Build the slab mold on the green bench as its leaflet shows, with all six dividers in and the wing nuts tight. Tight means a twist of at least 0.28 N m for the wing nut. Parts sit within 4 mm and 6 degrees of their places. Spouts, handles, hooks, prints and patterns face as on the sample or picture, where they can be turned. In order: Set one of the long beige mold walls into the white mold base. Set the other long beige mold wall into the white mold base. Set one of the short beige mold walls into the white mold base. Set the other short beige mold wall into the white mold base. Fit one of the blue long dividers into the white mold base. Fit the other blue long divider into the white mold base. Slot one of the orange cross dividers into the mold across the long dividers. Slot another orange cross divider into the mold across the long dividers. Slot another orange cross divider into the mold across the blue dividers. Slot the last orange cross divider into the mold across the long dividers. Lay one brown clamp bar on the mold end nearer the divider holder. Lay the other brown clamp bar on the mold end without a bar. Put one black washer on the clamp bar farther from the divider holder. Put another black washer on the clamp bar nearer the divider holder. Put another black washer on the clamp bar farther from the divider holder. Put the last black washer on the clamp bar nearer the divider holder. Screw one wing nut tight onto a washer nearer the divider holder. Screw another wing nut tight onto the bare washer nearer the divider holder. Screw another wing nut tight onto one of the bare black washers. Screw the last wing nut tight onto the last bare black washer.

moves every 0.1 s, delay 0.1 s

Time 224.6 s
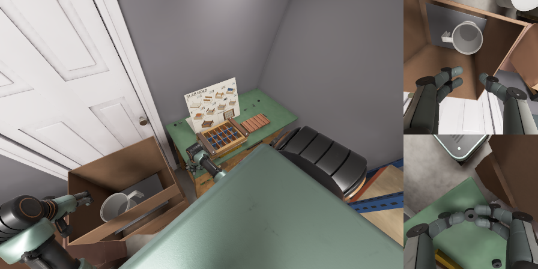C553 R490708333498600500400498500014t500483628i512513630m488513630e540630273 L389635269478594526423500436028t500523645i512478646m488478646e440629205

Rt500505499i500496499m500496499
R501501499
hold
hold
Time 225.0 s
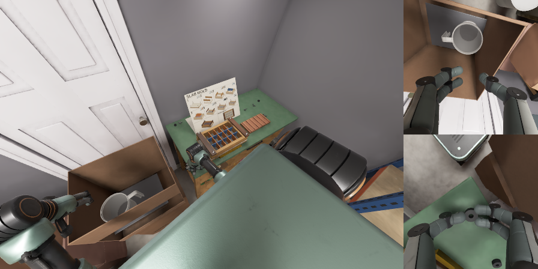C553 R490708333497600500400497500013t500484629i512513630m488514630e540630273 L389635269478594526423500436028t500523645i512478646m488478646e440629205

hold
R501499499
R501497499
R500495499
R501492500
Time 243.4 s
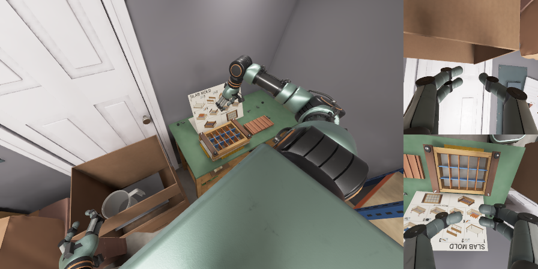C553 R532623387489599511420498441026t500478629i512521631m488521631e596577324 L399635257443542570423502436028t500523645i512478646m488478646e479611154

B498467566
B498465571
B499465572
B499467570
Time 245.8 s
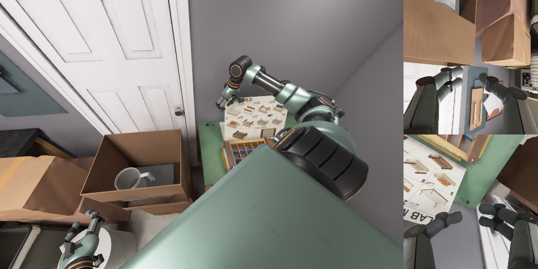C553 R532624387489599511420497441026t500478629i512521631m488521631e594576325 L399635257443542570423502436028t500523645i512478646m488478646e480610153

R500524498e500524499 L500525498e500522500
R499523498e500524500 L500524498e501523500
R499521499e500523500 L500521499e500523500
R499521499e500523500 L500522499e500522500
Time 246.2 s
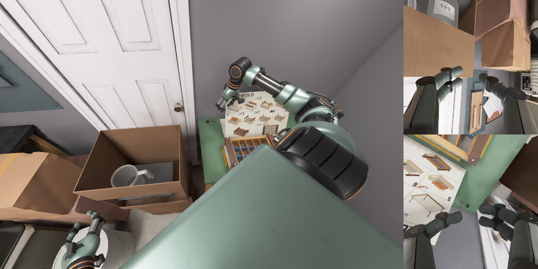C553 R532626387489599511420497441026t500478629i512521631m488521631e594577325 L399637257443542570423502436028t500523645i512478646m488478646e481610153

R500520499e500522500 L500521499e500522500
R500519498e500521500 L499521498e500521500
R500519498e500520500 L499519498e500521500
R500520498e500521500 L500520499e500521500
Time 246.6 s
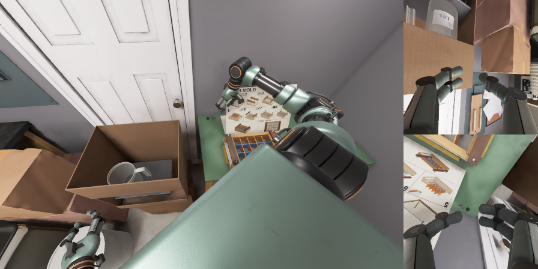C553 R532626387489599511420497441026t500478629i512521631m488521631e594577325 L399637257443542570423502436028t500523645i512478646m488478646e481610153

R500521499e500522500 L500522499e500522500
R500521499e500523500 L500522499e500522500
R499520499e500522500 L500521498e500522500
R499519498e500521500 L500520498e500522500
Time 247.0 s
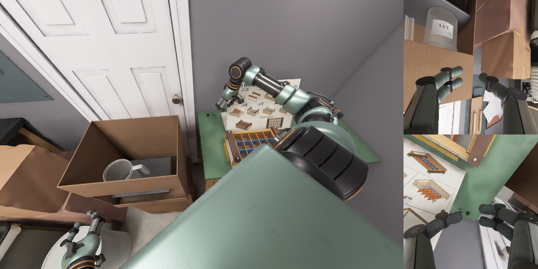C553 R532626387489599511420497441026t500478629i512521631m488521631e594577325 L399637257443542570423502436028t500523645i512478646m488478646e480610153

R499519498e500521500 L500521499e500522500
R500519499e500521500 L499520499e499522500
R500521499e500522500 L499521499e500522500
R500520499e500521500 L500521499e500521500
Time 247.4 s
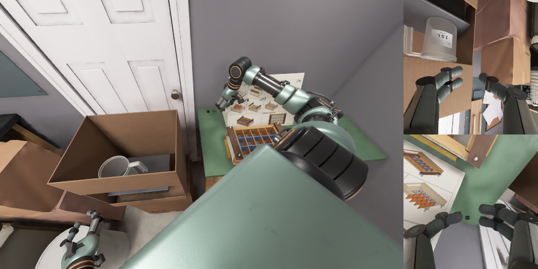C553 R532625387489599511420497441026t500478629i512521631m488521631e594577325 L399636257443542570423502436028t500523645i512478646m488478646e481610153

R500518498e501520500 L500519499e500521500
R500513498e501517501 L500514498e499521499
R500506499 L500507498e499513499
hold
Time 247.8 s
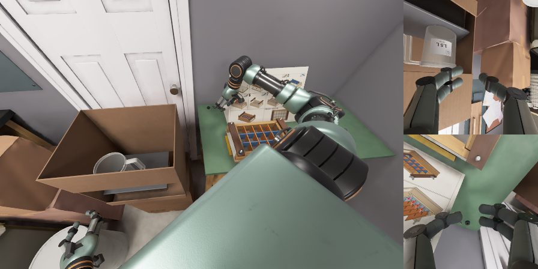C553 R532624387489599511420497441026t500478629i512521631m488521631e594576325 L399635257443542570423502436028t500523645i512478646m488478646e480610153

hold
hold
hold
hold
R491499491
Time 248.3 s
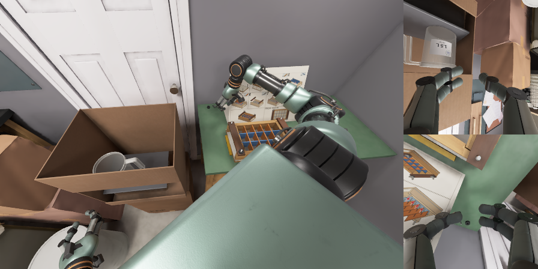C553 R532624387489599511420497441026t500478629i512521631m488521631e594577325 L399635257443542570423502436028t500523645i512478646m488478646e480611153

R481500483
R470503482
R463507487
R465513506
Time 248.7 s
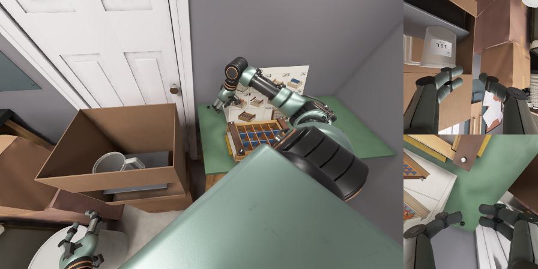C553 R525624383489599511420497441026t500478629i512521631m488521631e590584325 L399635257443542570423502436028t500523645i512478646m488478646e480611153

R475518529
R485521545
R492521550
R496520551501501500500 L500499499
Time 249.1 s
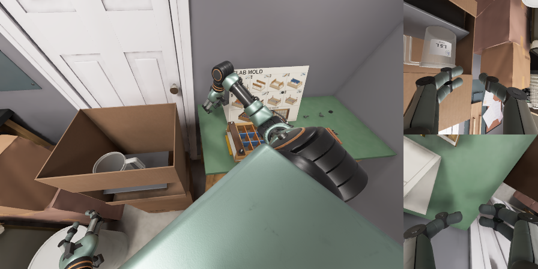C553 R514631392488599510420497441026t500478629i512521631m488521631e567601327 L399635257443542570423502436028t500523645i512478646m488478646e481611153

R496519551
R497517547
R497515542
R498515534
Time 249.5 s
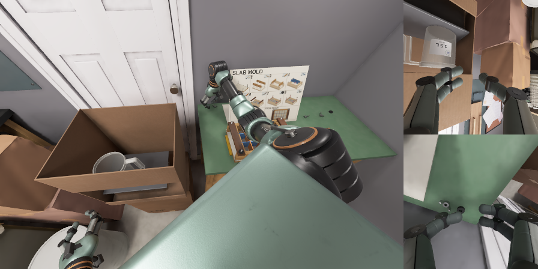C553 R512640412488599510419496441026t500478629i512521631m488521631e549597334 L399635257443542570423502436028t500523645i512478646m488478646e481611153

R500515522
R501512511
R503505504
R502500501
